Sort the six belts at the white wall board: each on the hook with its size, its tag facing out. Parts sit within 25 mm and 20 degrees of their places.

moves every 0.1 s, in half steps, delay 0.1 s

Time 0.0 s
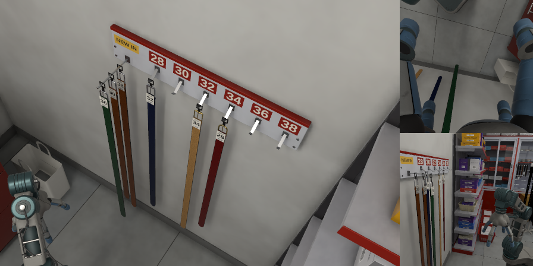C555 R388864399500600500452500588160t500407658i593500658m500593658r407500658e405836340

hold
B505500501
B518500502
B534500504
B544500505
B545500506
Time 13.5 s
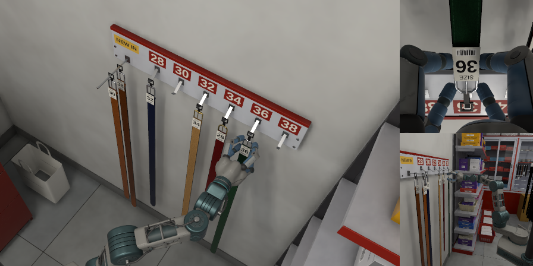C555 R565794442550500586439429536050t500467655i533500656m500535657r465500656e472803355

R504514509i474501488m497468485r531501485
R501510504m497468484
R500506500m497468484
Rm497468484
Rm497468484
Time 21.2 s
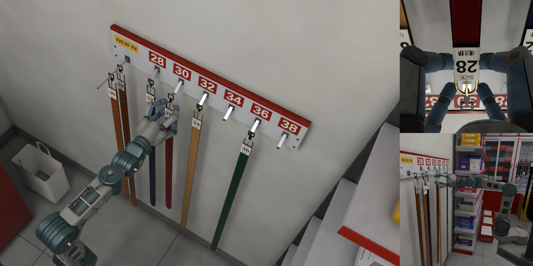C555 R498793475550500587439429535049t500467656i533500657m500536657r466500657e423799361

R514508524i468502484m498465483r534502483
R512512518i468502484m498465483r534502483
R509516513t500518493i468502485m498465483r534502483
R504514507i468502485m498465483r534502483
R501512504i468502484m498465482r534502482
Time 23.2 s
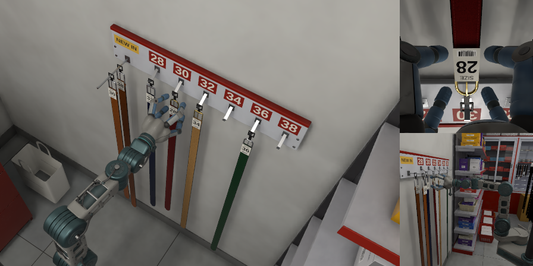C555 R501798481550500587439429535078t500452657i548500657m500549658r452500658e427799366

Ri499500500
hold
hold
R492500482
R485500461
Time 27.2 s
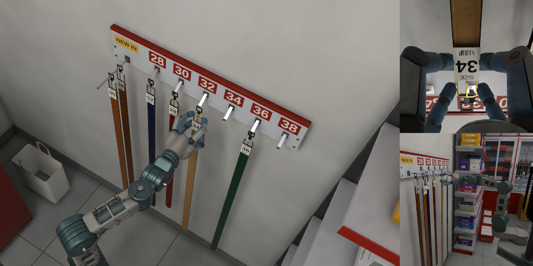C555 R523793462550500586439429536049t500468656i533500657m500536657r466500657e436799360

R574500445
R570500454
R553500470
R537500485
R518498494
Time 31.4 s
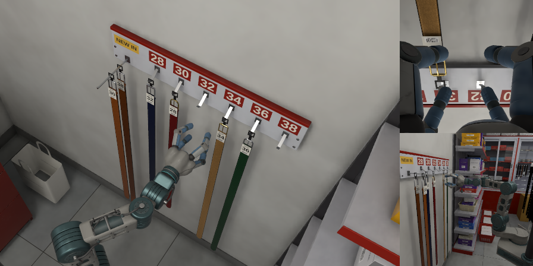C555 R520797451550500586439429535076t500453658i547500658m500548657r452500658e433800355

R395500537
R398500542
R400500551
R404498558e456498501
R411500566e469492515
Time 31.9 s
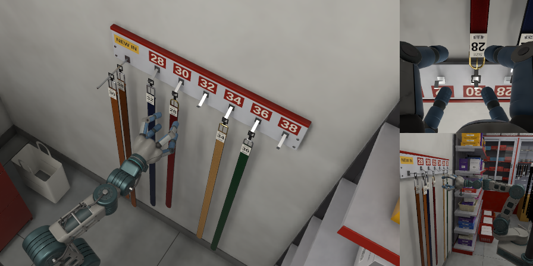C555 R493797462550500587439429535076t500453658i547500658m500548657r452500658e415801351

R421500575
R439500583
R458500590
R484500587
R507500576
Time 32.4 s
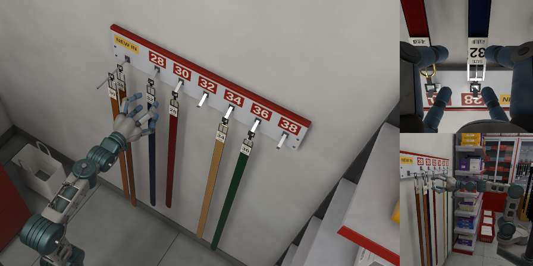C555 R477797483550500586439429536076t500453658i547500658m500548657r452500658e412799360

R519500556
R520500536
R510498517
hold
hold
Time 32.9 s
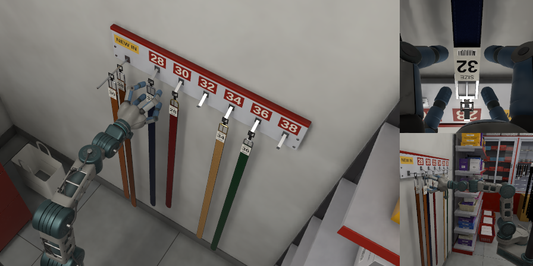C555 R480797494550500586439429536076t500453658i547500658m500548657r452500658e417800372

R502500499
hold
hold
Rt500507500i493500500m500494500r506500500
Rt500513500i487500500m500488500r512500500
Rt500513500i487500500m500488500r512500500
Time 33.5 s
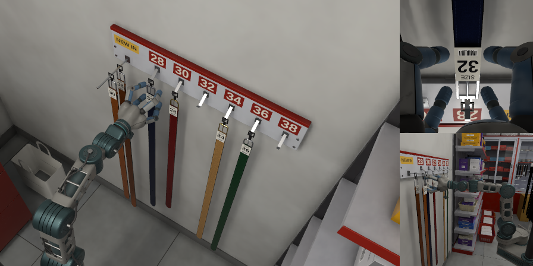C555 R480797494550500586439429536069t500457658i544500658m500545657r455500658e418800372

Rt500511500i488500500m500488500r512500500
Rt500503500i494500500m500502500r501500500
Rt500509496i487500495m500487495r512500495
Rt500517492i474500488m500473489r525500489
Rt500523489i465500481m500464483r535500483
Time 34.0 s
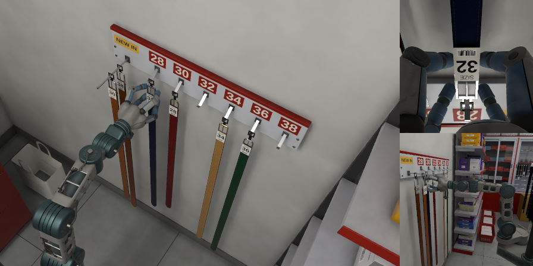C555 R480797494550500586439429536052t500467657i534500658m500538657r464500657e418800372

hold
hold
R499492498
R497484495
R493478488
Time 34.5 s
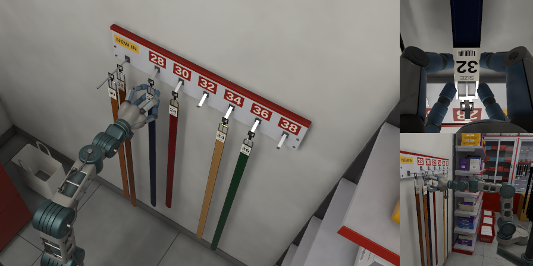C555 R480797494550500586439429536049t500468656i533500657m500536657r466500657e418800372

R489480479
R487484470
R492492461
R510496447
R533498434
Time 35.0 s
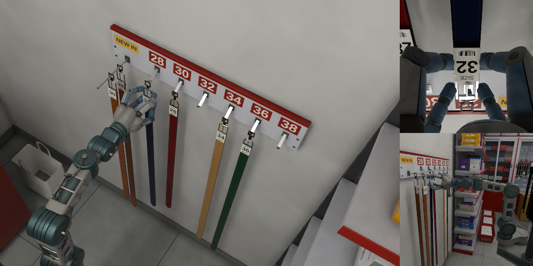C555 R477793487550500587439429535049t500468656i533500657m500536657r466500657e415799366

R559498431
R575500433
R586500438e520502485
R589500444e530502495
R591500451e541500502
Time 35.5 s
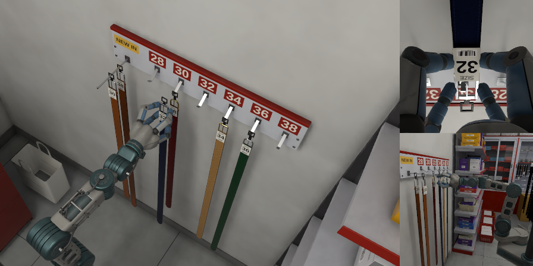C555 R495793469551500586439429536049t500468656i533500657m500536657r466500657e417799357

R593498458e550498507
R586498471
R572500484
R552500499
R533498507
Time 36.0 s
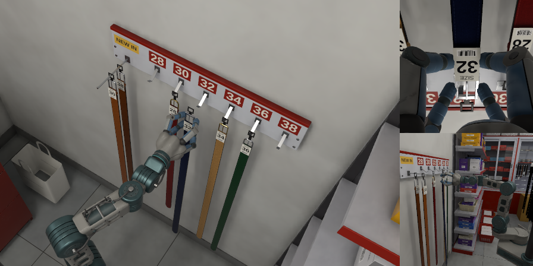C555 R517793462550500586439429536049t500468656i533500657m500536657r466500657e429799359

R514498508
hold
hold
Rt500520491i466501482r532501484
R500500498i466501482r532501484
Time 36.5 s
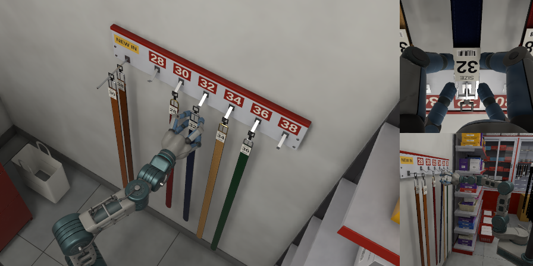C555 R520793463550500586439429536049t500468656i533500657m500536657r466500657e434799360

R503500503i466501482r532501484
R509500513i466501482r532501484
R513504522i466501482r532501484
R514510524i466501482r532501484
R511514519i466501482r532501484
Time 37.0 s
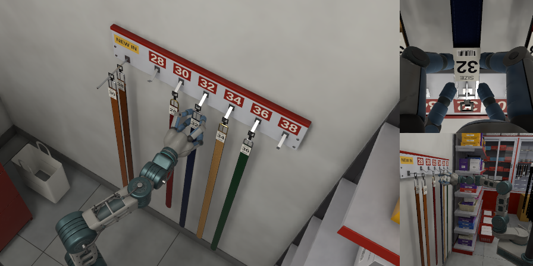C555 R522794466550500586439429536049t500468656i533500657m500536657r466500657e436799362

R509516515i466502482r532502484
R504512507i466502482m500466483r532502484
R501512502i466502482r532502484
Ri466502482m500466484r532502485
Ri466502482r532502485
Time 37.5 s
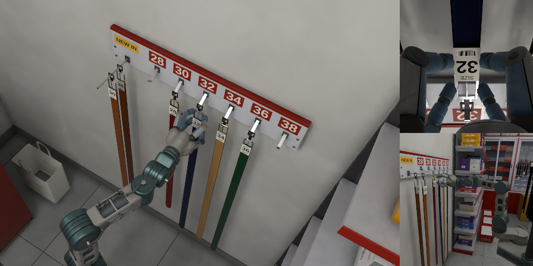C555 R523797469550500586439429536049t500468656i533500657m500536657r466500657e438799364

Ri466502482r532502484
Ri466502482r532502484
Ri466502482r532502484
R502502500t500515494i474501487m500474489r525501489
Rt500505498i491501497m500491497r509501497
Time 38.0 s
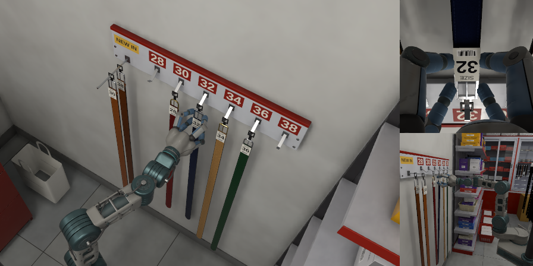C555 R523797469550500586439429536049t500468656i533500657m500536657r466500657e438799364

Rt500499500i501500500m500501500r499500500
Rt500497500i503500500m500503500r497500500
Rt500496500i504500500m500504500r496500500
Rt500486500i513500499m500512500r488500500
Rt500485500i514500499m500513500r486500500
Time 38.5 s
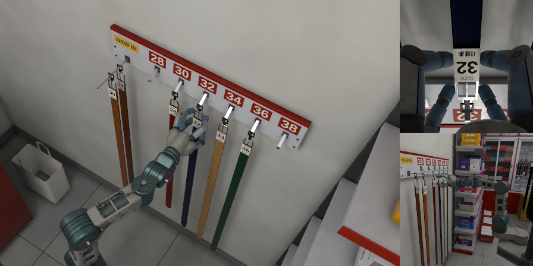C555 R523798469550500586439429536059t500463657i538500658m500541657r461500657e438799364

Rt500491500i509500500m500507500r493500500
Rt500499500i502500500m500500501
Rm500497500
hold
hold
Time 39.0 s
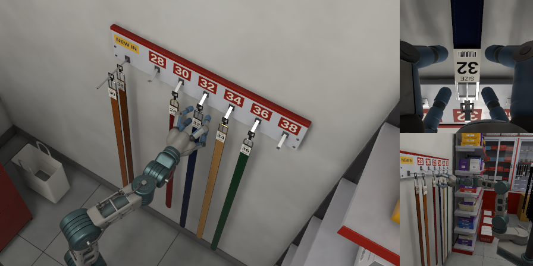C555 R523798469550500586439429536077t500452657i548500657m500548658r452500657e438799364

hold
hold
R488500482
R476500467
R452498463
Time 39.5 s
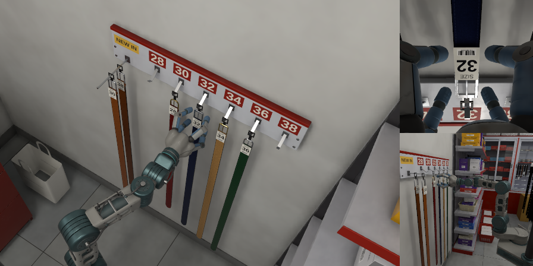C555 R522798467550500586439429536076t500453657i548500657m500548657r452500657e437799364

R432500474500498500500
R416500497
R414498519
R429498542
R450498557
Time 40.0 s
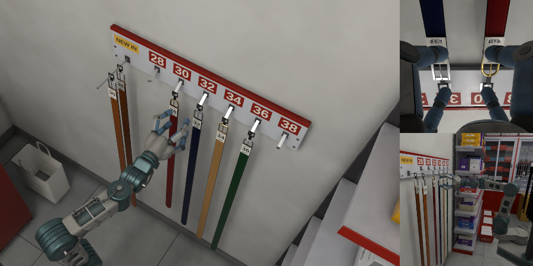C555 R503797465550500587438429535076t500453657i548500657m500548657r452500657e423799356

R481500565
R504500565
R516500552
R516500535
R509500515
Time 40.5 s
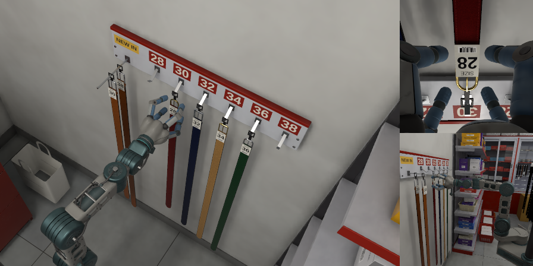C555 R501797480550500587439429535076t500453657i548500657m500548657r452500657e425799365

R503500505
hold
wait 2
Rt500511500i489500500m500489500r511500500
Rm500488500
Rt500511500i488500500m500488500r511500500
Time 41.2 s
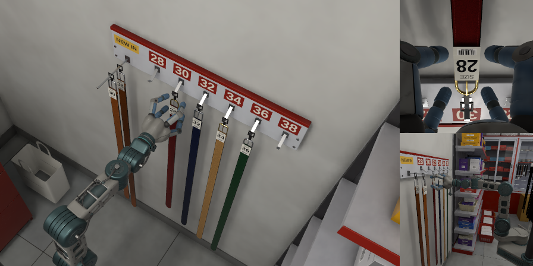C555 R501797482550500587439429535071t500455657i546500657m500545657r454500657e427799367

Rt500510500i489500500m500489500r511500500
Rt500503499i493500498m500492498r508500498
Rt500510495i482500492m500479491r520500492
Rt500518491i470500485m500467483r532500484
Rt500519491m500467483r532500484
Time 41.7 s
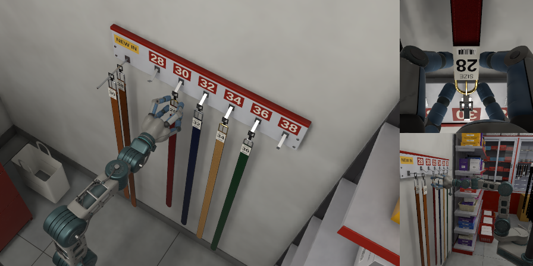C555 R501797482550500587439429535052t500466657i534500657m500536658r463500657e427799366

Rt500518493m500468484
Rt500517493
hold
hold
R499492496
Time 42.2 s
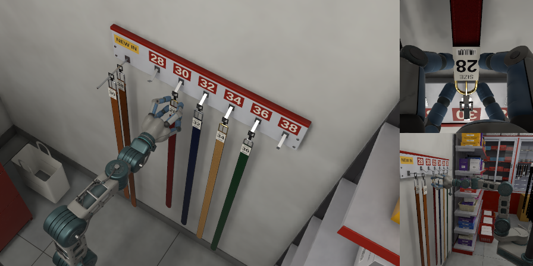C555 R501797482550500587439429535049t500467655i533500656m500535657r465500657e427799367

R496484493
R491476485
R486478482
R477486484
R465492491e468500488
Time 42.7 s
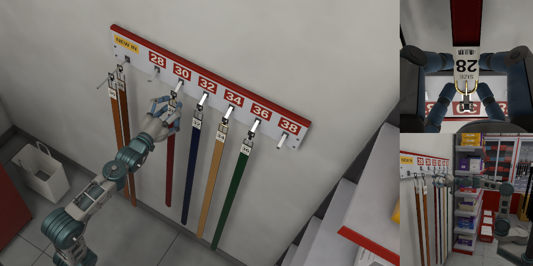C555 R500794479550500587439429535049t500467655i533500656m500535657r465500657e425799364

R440496509
R421498527
R418500537
R428500537
R448498534
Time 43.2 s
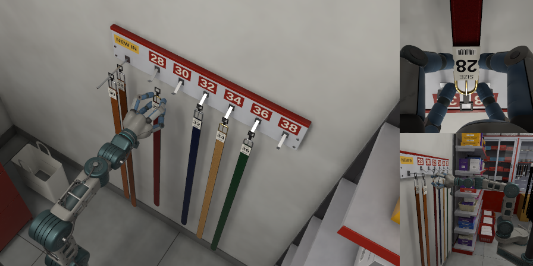C555 R484793482550500587439429535049t500467655i533500656m500535657r465500657e417799363

R466498526
R486500515
hold
hold
hold
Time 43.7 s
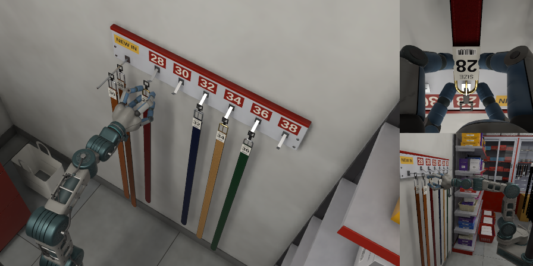C555 R476793488550500587439429535049t500467655i533500656m500535657r465500657e414799366

R506500510
R511502519
R514508524
R513512520t500516494i473501487m499468484r531501485
R511512515i473501487m499468484r531501485
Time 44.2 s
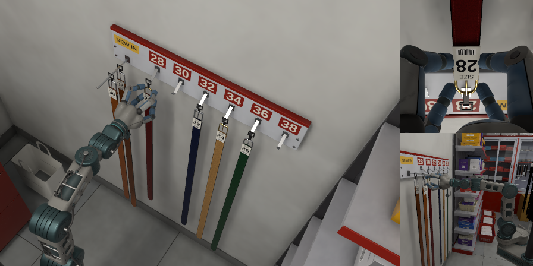C555 R478794492550500587439429535049t500467655i533500656m500535657r465500657e416799369

R508514510i473501487m499468484r531501485
R505512505i473501487m499468484r531501485
R502510500i473501487m499468484r531501485
Ri473501487m498468484r531501485
R500502500i473501487m498468484r531501485
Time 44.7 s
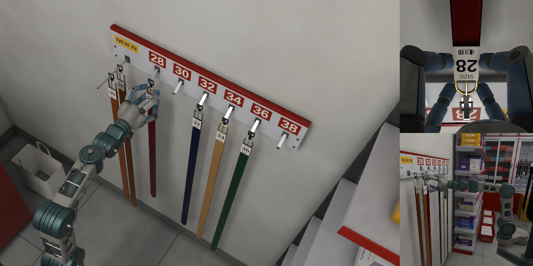C555 R480797494550500587439429535049t500467655i533500656m500535657r465500657e418800372

Ri473502487m498468484r531501485
Ri473502487m498468483r531502484
Ri473502487m498468483r531502484
Rt500508497i486501494m499483493r517501493
Rt500501500i501500500m500500501r500500501
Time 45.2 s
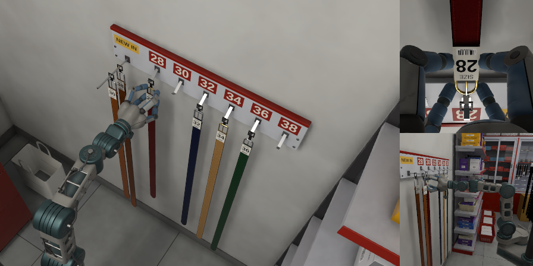C555 R480797494550500587439429535049t500467655i533500656m500535657r465500657e418800372

Rt500498500i502500500m500502500r498500500
R500502500t500496500i503500500m500504500r496500500
R500502500t500489500i510500500m500510499r491500499
Rt500487501i513500501m500511500r489500500
Rt500491501i510500501m500507500r492500500
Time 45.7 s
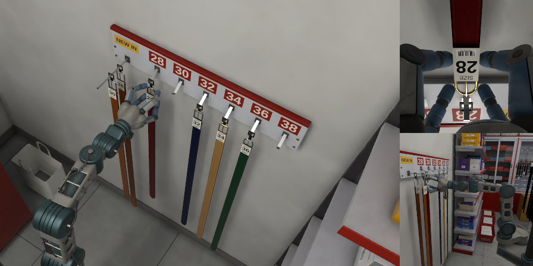C555 R480798494550500587439429535061t500461656i538500656m500541657r459500657e418800372

Rt500497501r497500500
Ri501500500
hold
hold
R489500481
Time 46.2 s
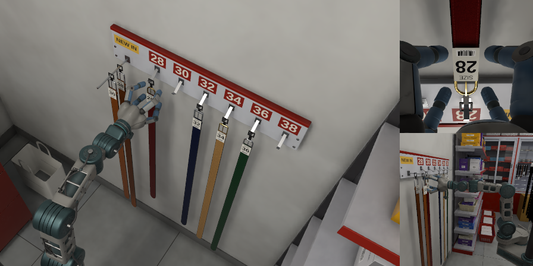C555 R480797494550500587439429535076t500453657i547500657m500548657r452500657e418800372

R473500460
R447498441
R428500436
R406500447
R394500462
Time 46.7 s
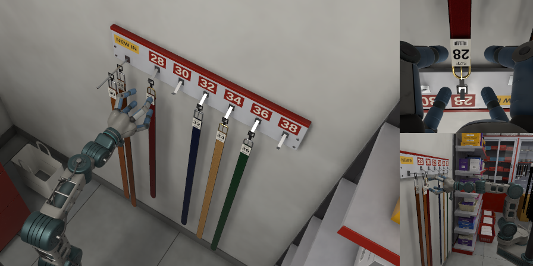C555 R470798483550500587438429535076t500453657i547500657m500548657r452500657e410799360

R391500489e450500477
R398500513
R418500537
R447500554500502500500
R483500568
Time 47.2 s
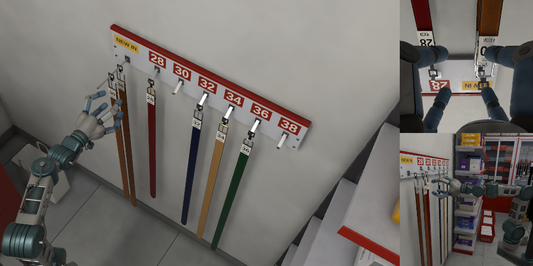C555 R444797482549500587439429535076t500453657i547500657m500548657r452500657e400799356

R504500571
R519500556
R520500536
R512498518
hold
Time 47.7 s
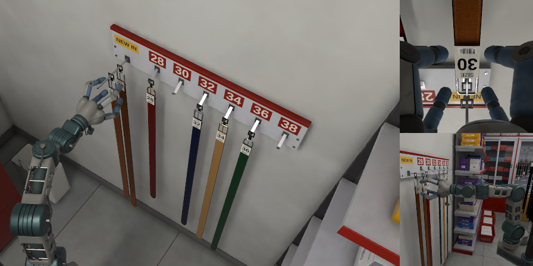C555 R444798497551500586439429536076t500453657i547500657m500548657r452500657e401800371

hold
hold
hold
Rt500511500i489500500m500489500r511500500
hold
Rt500511500i489500500m500488500r511500500
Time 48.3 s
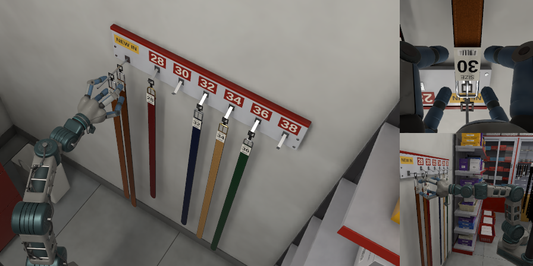C555 R445798498550500586439429535071t500455657i545500657m500546657r454500657e401800372

Rt500510500i490500500m500496500r511500500
Rt500501500i496500500m500503500r499500500
Rt500503499i494500498m500492498r505500498
Rt500511495i481500492m500477492r519500493
Rt500520491i470500485m500466485r532500486
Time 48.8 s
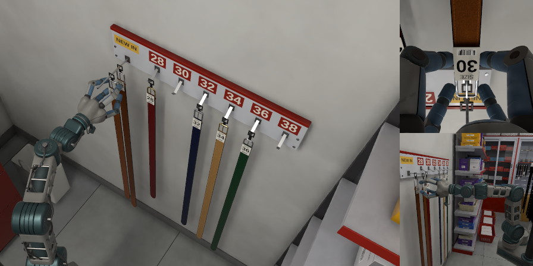C555 R445798498550500586439429535055t500465658i535500658m500539658r462500657e401800372

Rt500522490i468500484m500465483r534500484
hold
hold
R497494497
R494488492
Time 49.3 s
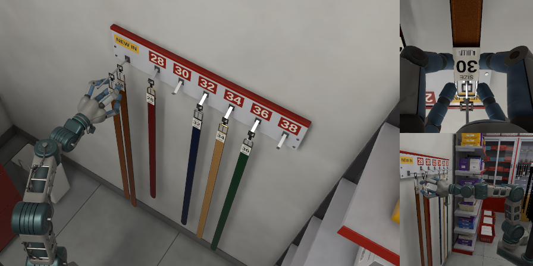C555 R445797498550500586439429535049t500468656i533500656m500536657r465500657e401800372

R483486477
R476492459
R466498442
R464498433
R460498430
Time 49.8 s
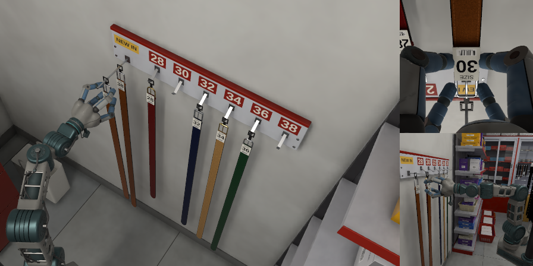C555 R440796490550500587439429535049t500468656i533500656m500536657r465500657e399799364

R466498431
R483498438
R507498448
R542496459
R570496468e510508470
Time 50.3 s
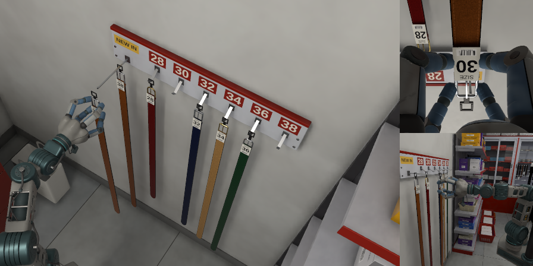C555 R434795473550500587439429535049t500468656i533500656m500536657r465500657e397799348

R592494480
R602494489
R608494499
R607496503
R606494507
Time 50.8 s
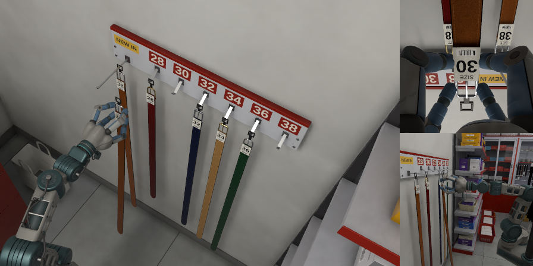C555 R457794469551500586439429536049t500468656i533500656m500536657r465500657e402801345

R605496509
R606496513
R602496514t500519492i469501485r532501484
R591496515i469501485r532501484
R575496513i469501485r532501484
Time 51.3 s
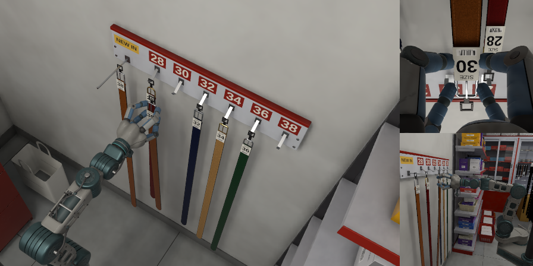C555 R485793472550500586439429536049t500468656i533500656m500536657r465500657e414800354

R552496513i469501484r532501484
R537498509i469501484r532501484
R517498506i469501485r532501484
Ri469501485r532501484
Ri469501485r532501484
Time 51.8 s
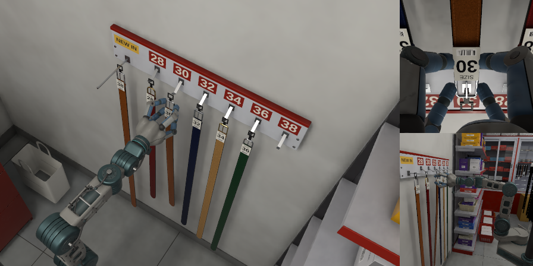C555 R498793475550500586439429536049t500467656i533500656m500536657r465500656e423799361

Ri469501485r532501484
R500500498i469502485r532502484
Ri469502485r532502484
Ri469502484r532502484
R505500505i469502484r532502484
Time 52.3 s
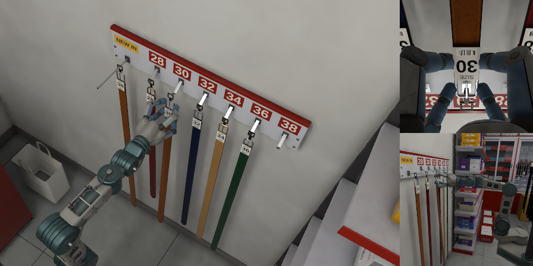C555 R498793475550500586439429535049t500468656i533500656m500536657r465500656e423799360

R511500515i469502484r532502484
R513504522i469502485r532502484
R513508522i469502485r532502484
R511512519i469502484r532502484
R509514515i469502485r532502484
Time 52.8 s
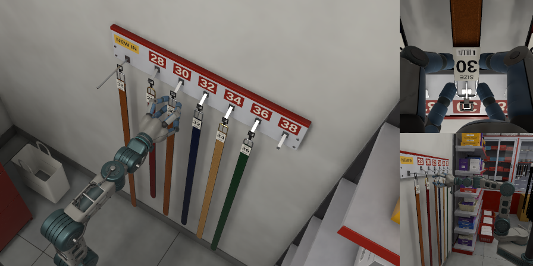C555 R500794479550500586439429536049t500468656i533500656m500536657r465500656e426799364

R506514508i469502485r532502484
R501512502i469502485r532502484
Ri469502485r532502484
Ri469502485r532502484
R500500500i469502485r532502484
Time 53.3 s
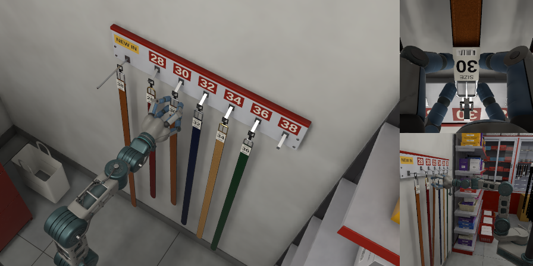C555 R501797482550500586439429535049t500468656i533500656m500536657r465500656e427799366

Ri469502485r532502484
Ri469502485r532502484
Ri469502485r532502484
Ri469502485r532502484
Ri469502485r532502484
